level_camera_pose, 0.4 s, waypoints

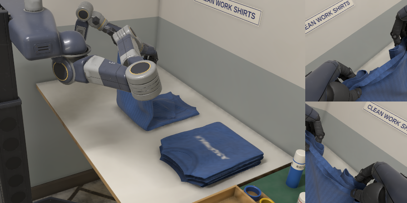R -3 586 1401, 2 95 31, 63 -26 73, 1, tips 16 50 123, 22 65 125, 5 66 125, -12 57 121, -27 62 109. L -91 584 1548, 30 95 -10, -93 26 -26, 0, tips 16 -50 122, 21 -66 126, 4 -65 124, -12 -57 120, -28 -62 110. Base. Camera 1692, 3 47 88, 100 -7 0
R499646600502595531563474573001t500500500i500500500m500500500r500500500l500500500 L477646637530595490407526474000t500500500i500500500m500500500r500500500l500500500 B500500500

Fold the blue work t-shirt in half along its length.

R493646596503595532563474573000t505533480i498478492m500488495 L471646633530595489407527473000t504470481i499522492m500509497
